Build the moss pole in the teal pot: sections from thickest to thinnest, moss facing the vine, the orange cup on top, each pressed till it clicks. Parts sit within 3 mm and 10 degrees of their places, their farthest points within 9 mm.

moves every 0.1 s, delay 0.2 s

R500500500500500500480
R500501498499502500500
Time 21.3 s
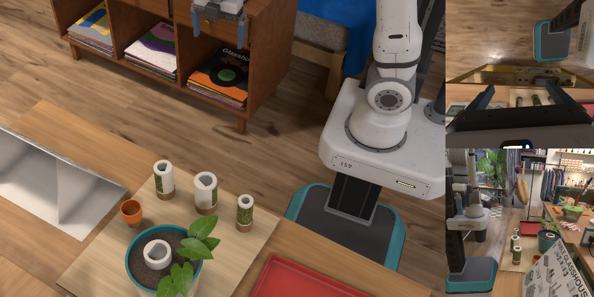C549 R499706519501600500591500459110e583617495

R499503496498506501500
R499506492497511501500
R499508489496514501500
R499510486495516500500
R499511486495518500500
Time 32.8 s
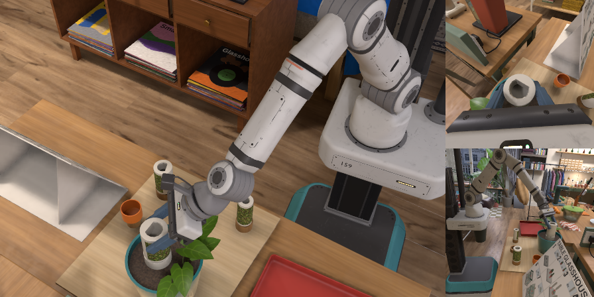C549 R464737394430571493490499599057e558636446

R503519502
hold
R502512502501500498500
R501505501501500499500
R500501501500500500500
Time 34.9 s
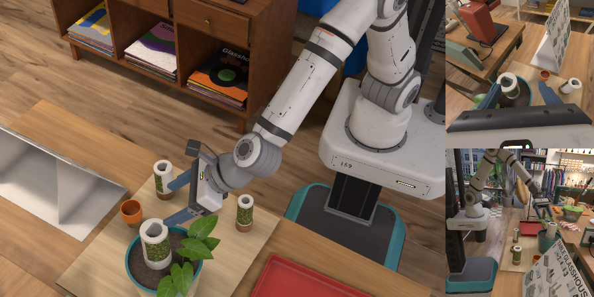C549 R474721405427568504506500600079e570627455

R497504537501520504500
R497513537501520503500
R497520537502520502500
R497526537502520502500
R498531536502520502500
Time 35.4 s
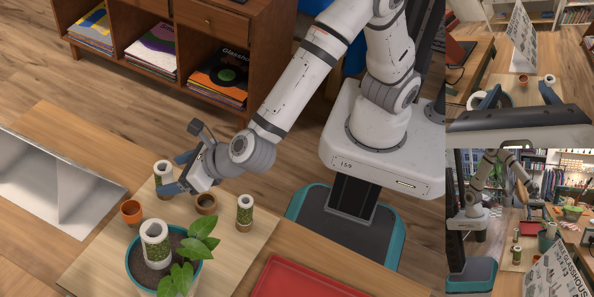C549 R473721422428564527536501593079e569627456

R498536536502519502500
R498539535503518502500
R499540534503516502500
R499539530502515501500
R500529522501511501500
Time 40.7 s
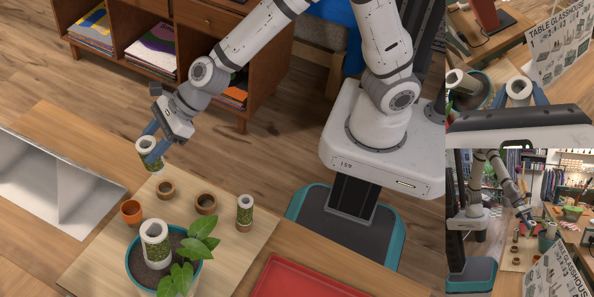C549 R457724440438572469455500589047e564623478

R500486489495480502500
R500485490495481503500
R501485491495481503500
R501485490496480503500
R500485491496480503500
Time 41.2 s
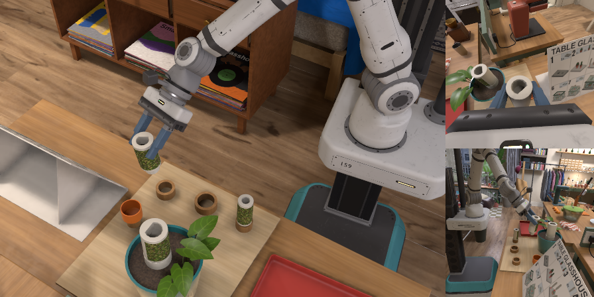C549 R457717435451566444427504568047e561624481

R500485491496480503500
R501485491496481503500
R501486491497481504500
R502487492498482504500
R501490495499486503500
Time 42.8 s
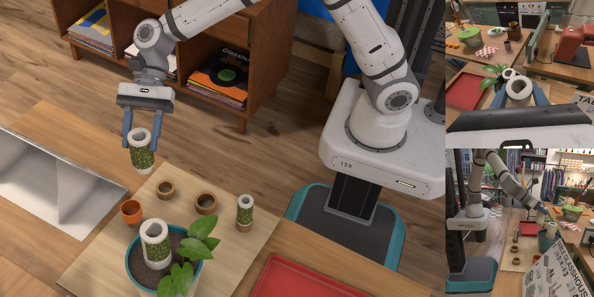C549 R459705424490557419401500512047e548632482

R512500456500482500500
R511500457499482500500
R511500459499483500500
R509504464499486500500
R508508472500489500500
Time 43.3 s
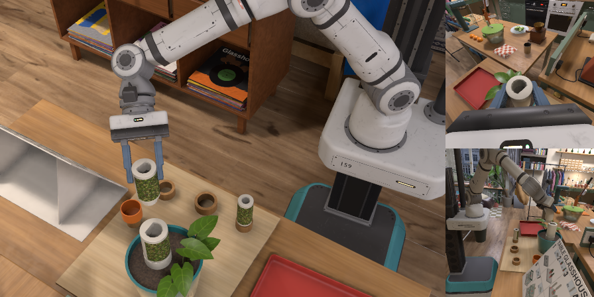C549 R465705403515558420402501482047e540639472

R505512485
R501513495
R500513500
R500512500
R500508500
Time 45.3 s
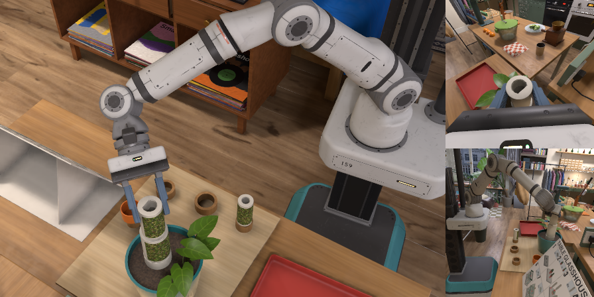C549 R468716391528557423406501466047e532649464

R500501500501500500500
R500498500
R500497500
hold
hold
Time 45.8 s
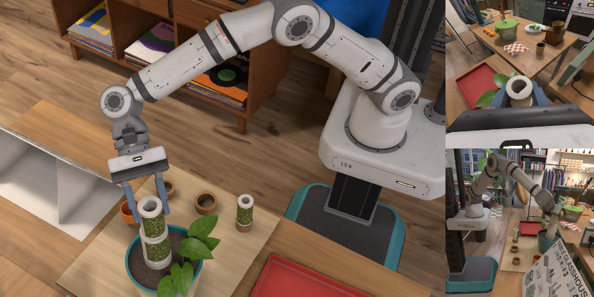C549 R468716391528557423406501466047e533648464

R500498500500500500517
R500499500
R500498501
R499497503
R497490509
R495482518501501500522
R495478526501505500500
R496479530500509500500
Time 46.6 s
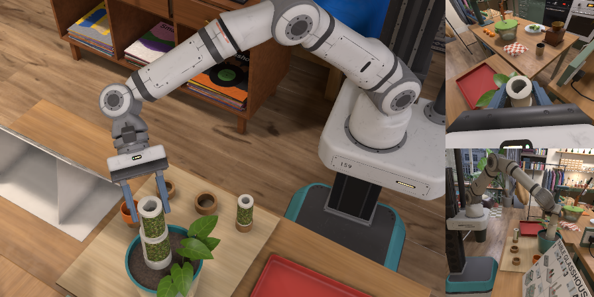C549 R468716391528557423406501466052e533648465

R502488526501514498500
R508500519502517496500
R511509512503519496500
R512512511503520497500
R512513511503520499500
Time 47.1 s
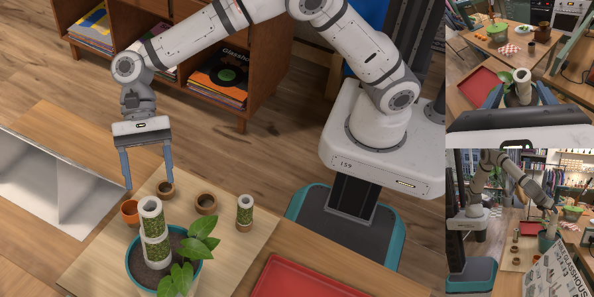C549 R467708404515558420401504484070e541638472

R512513511504520499500
R512513511505520499500
R512513511506520499500
R512513511506519499500
R513513511506519499500
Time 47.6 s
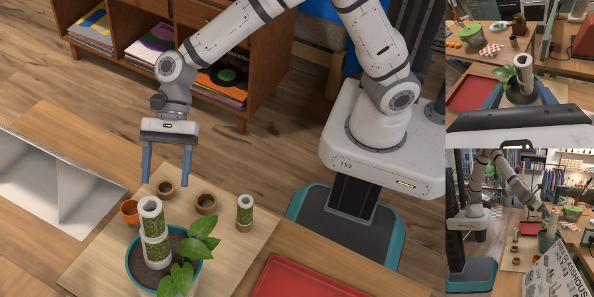C549 R473714410489562423402506519070e556628476

R513513512506519498500
R513513512507519498500
R513513511507519498500
R514513510507519499500
R514513510506519499500
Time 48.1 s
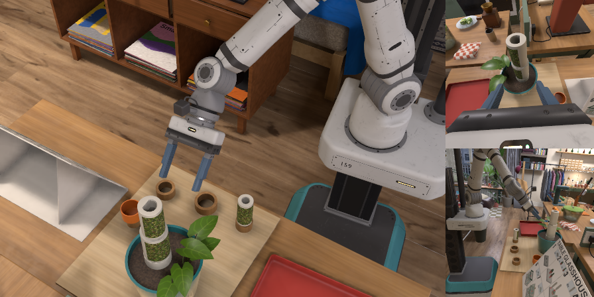C549 R479721416466571438414505552070e569622476

R514513509506519499500
R515513508505520500500
R515513507504520501500
R516513507504520502500
R515513506503519503500
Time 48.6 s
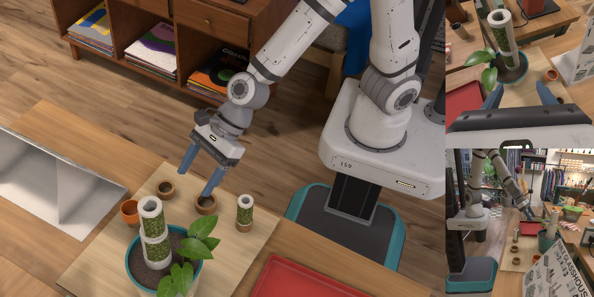C549 R486727421450577460437499577070e577619475

R515512505501519504500
R515511505500519504500
R516512505500520504500
R517512503500520505500
R517512502500519506500
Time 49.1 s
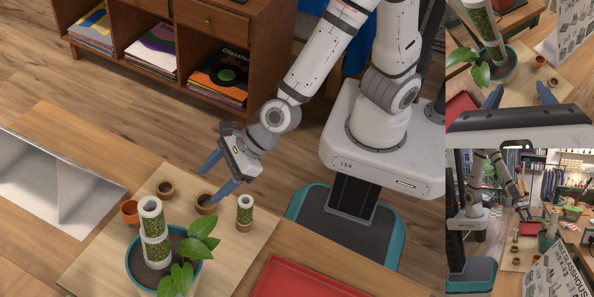C549 R494733424435574483467493594070e581619471

R517511502499519506500
R517512502499519506500
R518511501499519506500
R518511500499519506500
R519511500499520506500
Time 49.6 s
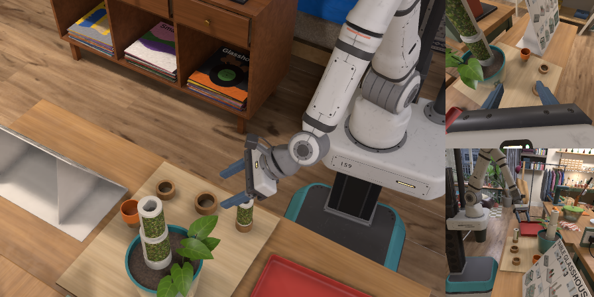C549 R503739425426567506501492600070e580621460

R519512501499520505500
R519512501500520504500
R519512501500520504500
R520512500499520503500
R520512501499519503500
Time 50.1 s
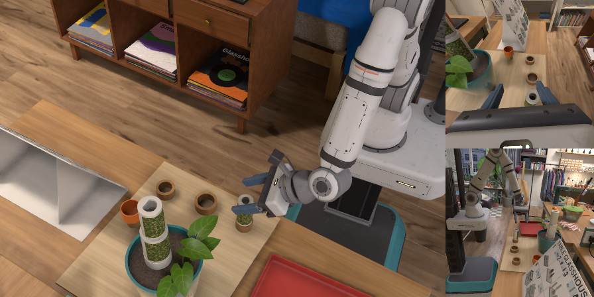C549 R512744426426560531536496593070e579627446

R519511501499518502500
R515508500499515501500
R510506500500510500500
R505503501500505500500
R503502501500503500500
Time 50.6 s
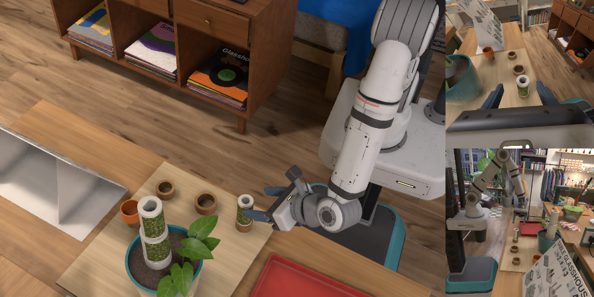C549 R522750426437557553564499577070e578634435

hold
hold
hold
R494507505
R487516512
R481525517500499499500
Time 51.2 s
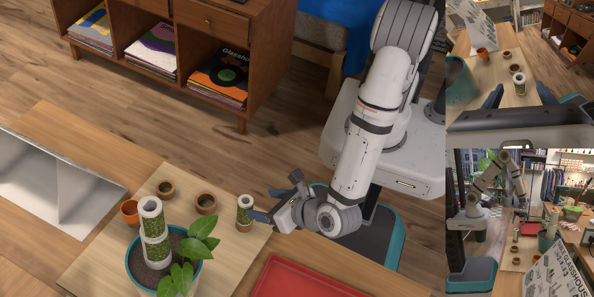C549 R523751426440557556568499573070e578635433

R480528519500499500460
R483524516500499500460
R488517512500499500460
R494508506500500500460
R498502503500500500460
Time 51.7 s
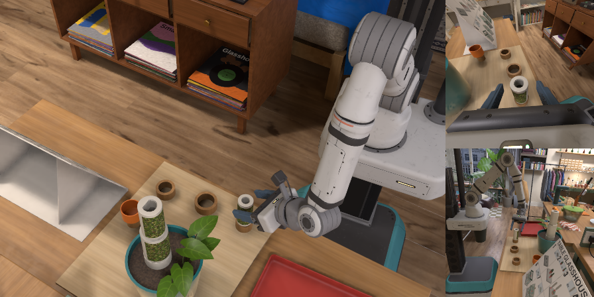C549 R515762434440557556567499574066e569642430

R499500500500500500460
R500500500500500500461
hold
hold
R500489500
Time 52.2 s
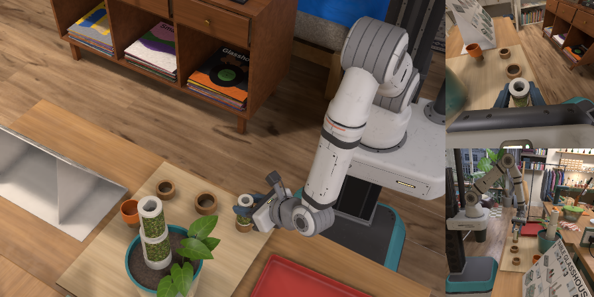C549 R514764435440557556567499574037e567643429

R500477500
R499466499500498500500
R497462497500496500500
R493459492500492499500
R489456488499489498500
R486452485499485498500
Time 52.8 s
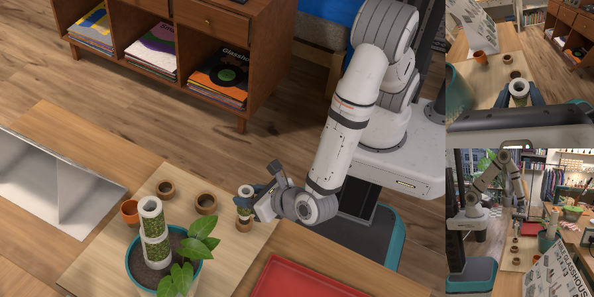C549 R513754435439557554566499575037e572635437

R484449483499483498500
R483447481500481498500
R482447479499480499500
R482446479499480500500
R483446480499480500500
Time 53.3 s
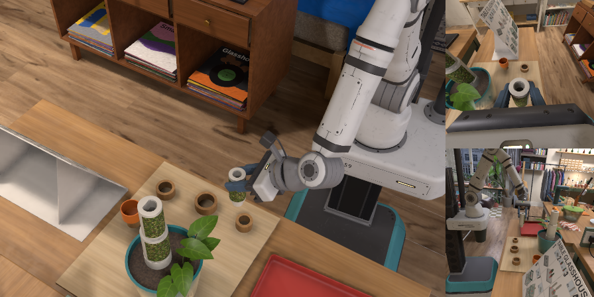C549 R506728427429561536543497590037e582622456

R483445479499479501500
R483446479499479502500
R484447480500481504500
R485451481500483504500
R489462486500486503500
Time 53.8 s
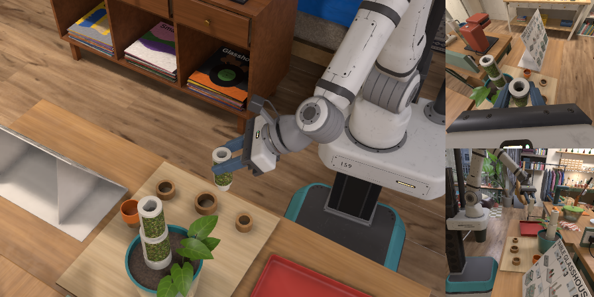C549 R497701416421561508509499600037e593616474

R493475491500491501500
R496486495500495500500
R498493496500497500500
R499497499
hold
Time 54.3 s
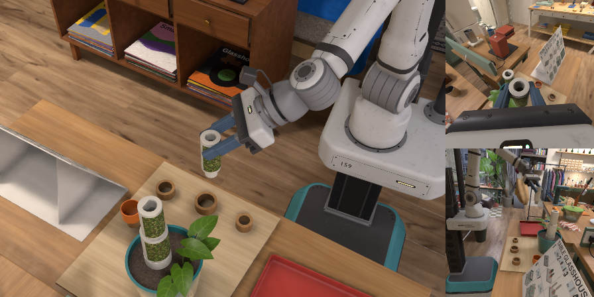C549 R492684410419558491488499599037e596615480

hold
hold
R490500495500498500500
R479500488500496499500
R466501481500495499500
R459500477500494500500
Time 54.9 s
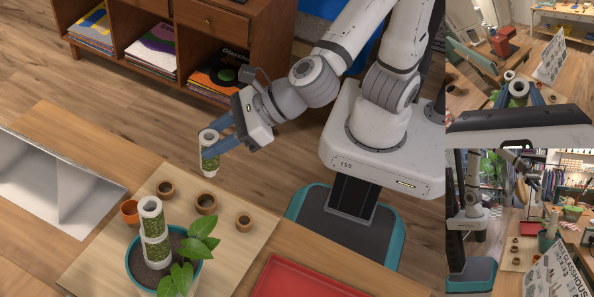C549 R491683409419558489486499599037e596615480

R455499476500493501500
R456500476499492502500
R463504480499493501500
R472507485500495501500
R484510491500497501500
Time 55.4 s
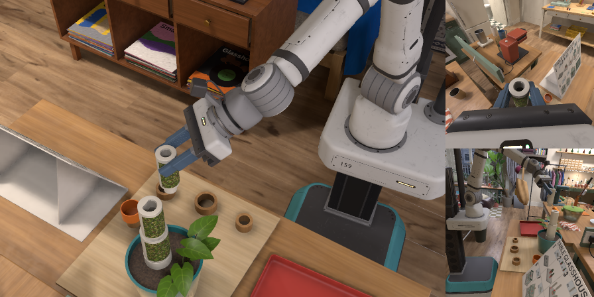C549 R471684398421559480475499597037e582619469

R494513496
R500513499
R501512500
R501509500
hold
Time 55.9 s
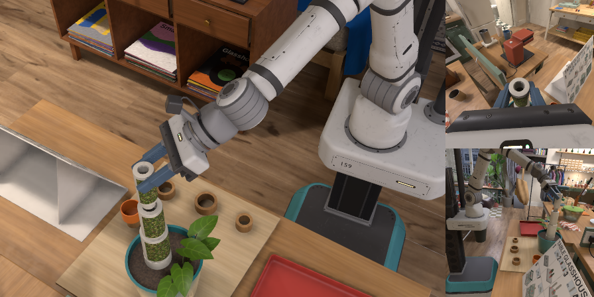C549 R463689393422558476470499595037e575622464

hold
hold
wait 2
R500498501
hold
hold
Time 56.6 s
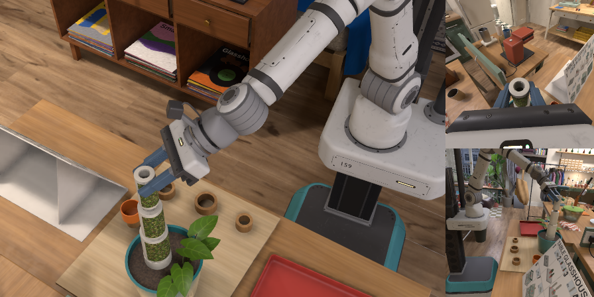C549 R463692393422558476470499595037e575622463

R500500500
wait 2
R500504500
R500508500
R500510500
R500510500500500499500
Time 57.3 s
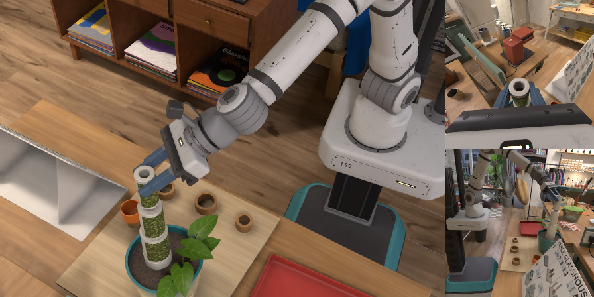C549 R463692393422558476470499595037e575622463

R500511501501500498500
R500513501
R500517501502501497500
R500521501
R500523500503501496500
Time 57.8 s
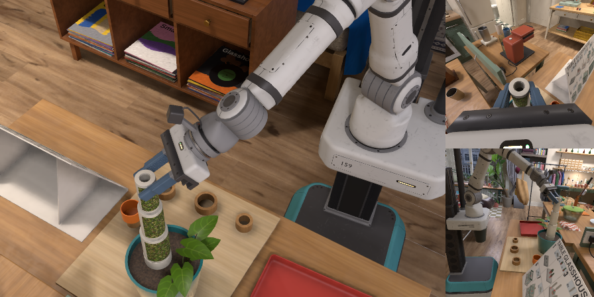C549 R463695393422557476470500595037e574623462

R499522500
R499514500502500497500
R499506500501500498500
R500501500500500499500
R500498500
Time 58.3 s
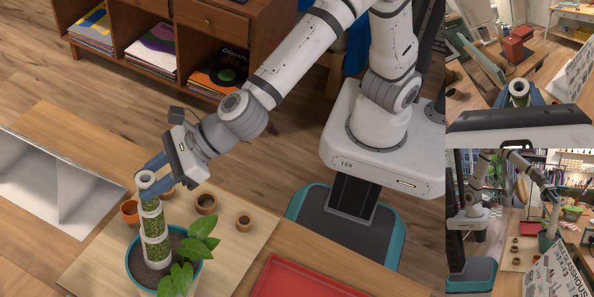C549 R463695393422557476471499596037e573623462

R500497500
hold
hold
R500498500500500500517
hold
R501498501
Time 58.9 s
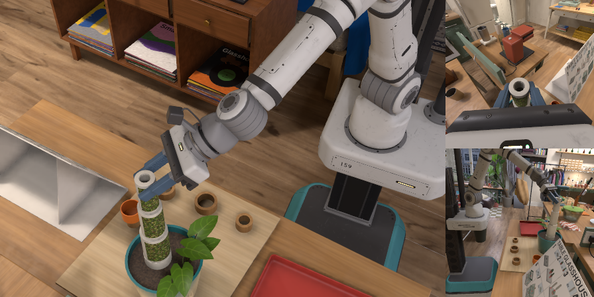C549 R463695393422558477471499596037e574623462

R503499501
R509493503
R516485506500500500531
R525481514
R531485522500501500500
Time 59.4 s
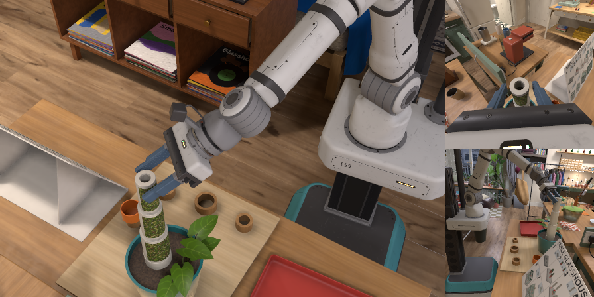C549 R465692394422558477471499596058e575622463

R531501532501503499500
R526518539502505498500
R519532542503507498500
R514537540503507498500
R507542536503507498500
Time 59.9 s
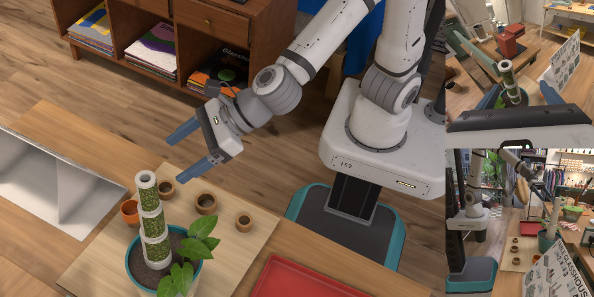C549 R479692408421559481475498597085e588617474

R498546531503507498500
R490550526502507498500
R486550521502507499500
R483550518501507500500
R479549515500506501500
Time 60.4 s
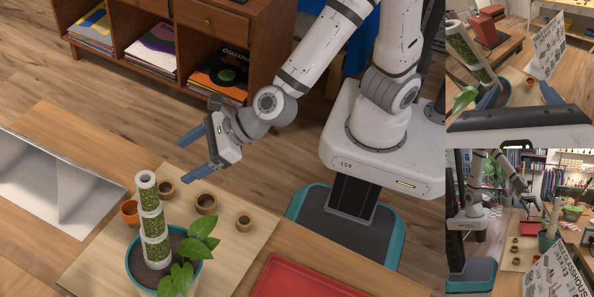C549 R480715425422562493487494599085e584618473

R477549513499505501500
R476548511498504501500
R475548509498504502500
R474547508497504502500
R474546507497503502500
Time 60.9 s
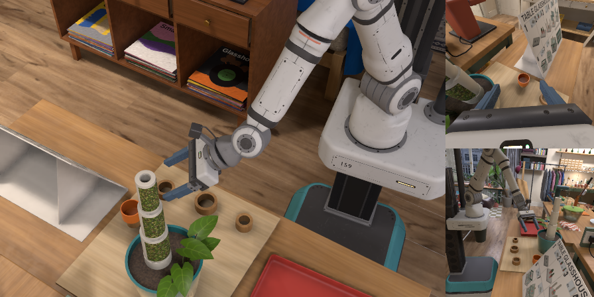C549 R468740432420561500496495600085e563627462

R476542506497503502500
R482531504
R488520502499502501500
R494510502
R497506502
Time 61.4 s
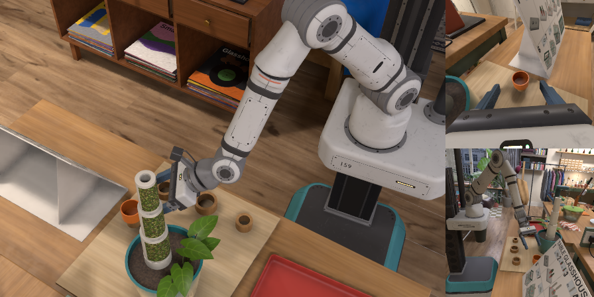C549 R457760434419558501501499600085e544642454

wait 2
R500499500
hold
R498501500
R492508500
R484516500
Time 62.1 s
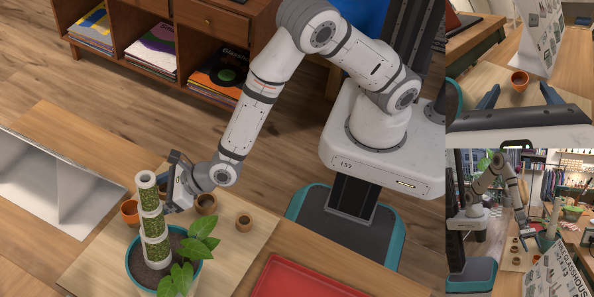C549 R456762435419558502502500600085e541645454

R476524501
R473527501500500500460
R476524501500500500460
R483517500500500500460
R492508500500500500460
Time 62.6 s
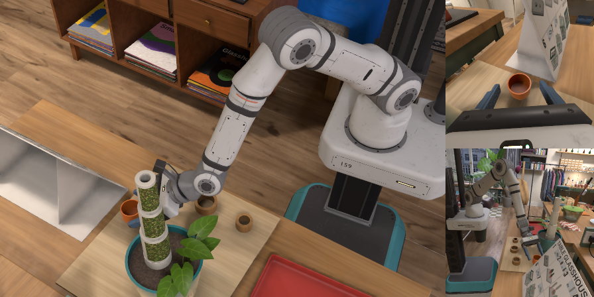C549 R446772435419558502502499600080e533654453

R498503500500500500460
R500499500500500500460
R500499500500500500490
R500499500500500500490
R500500501500500500490
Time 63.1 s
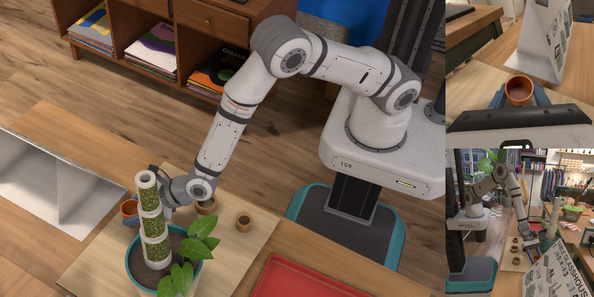C549 R442775435419558502502499600051e529659452

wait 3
R500490500
R501479500
R502469499
R503466498500499500500
R507463496
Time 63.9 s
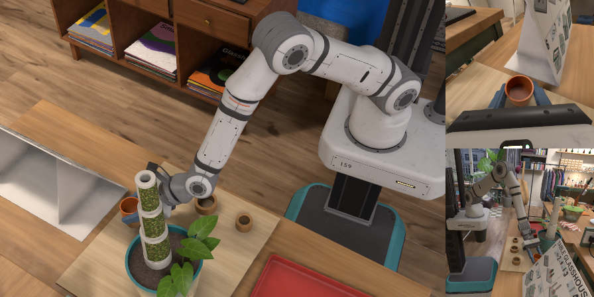C549 R442772435419558502502499600051e531656453

R511460494501498499500
R515457491502498498500
R517455489502497497500
R519453488502497497500
R520452488502496498500
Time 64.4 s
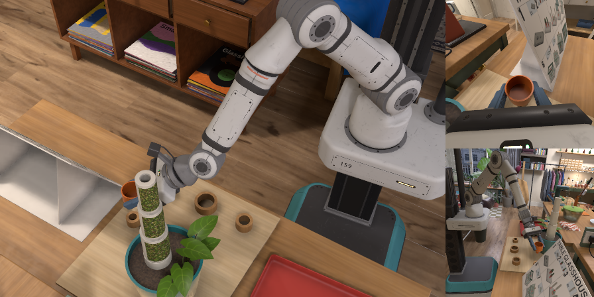C549 R447753433419559501500498600051e543642457

R521451488501495498500
R520451488500495498500
R520451487500495499500
R520451487500494500500
R521451487499494500500
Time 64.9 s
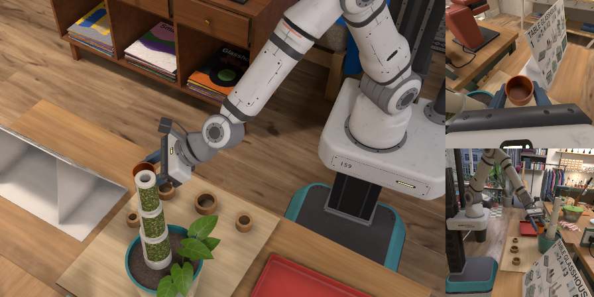C549 R457728427422562497492496600051e561628463

R521450487499494500500
R520450487499493501500
R520451486499493502500
R520451487498493502500
R520451487498494502500
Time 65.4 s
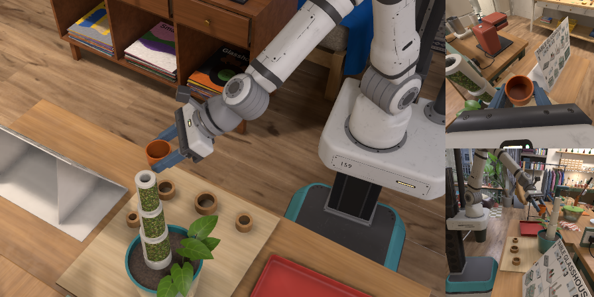C549 R467703420422562488482497598051e579619472

R519452487498494502500
R518456488499494502500
R513468491499495501500
R508479494
R504489497500498500500
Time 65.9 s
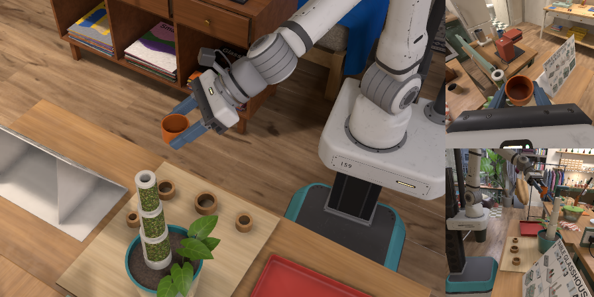C549 R477679413422559477471499596051e593615480

R503494499
hold
R500499500
hold
hold
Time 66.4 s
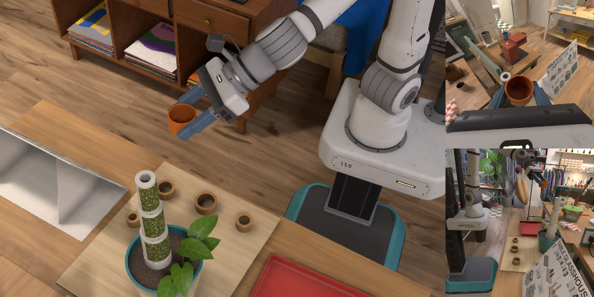C549 R480673412423558474468499595051e596615482

R494500493
R487500485
R478501476
R473500471
R472501469
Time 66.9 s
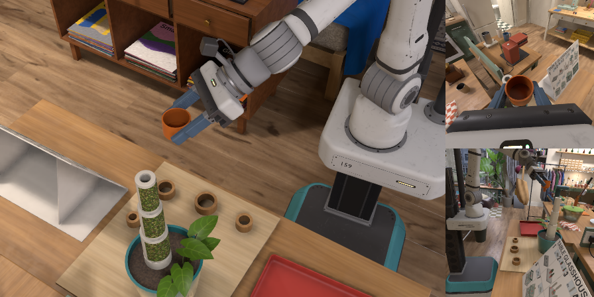C549 R476673408423559475468499595051e593615480

R473503470
R479506477
R487509485
R494511494
R499511498
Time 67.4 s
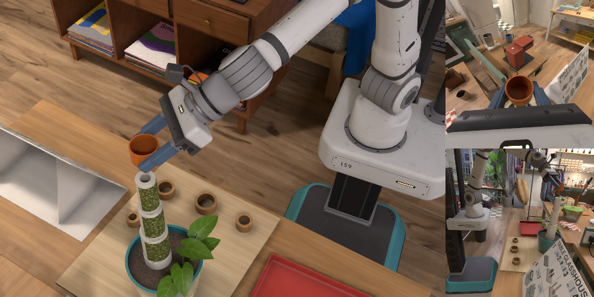C549 R465674395423559475468499595051e580620468

R500512500
R500511500
R500507500
hold
hold
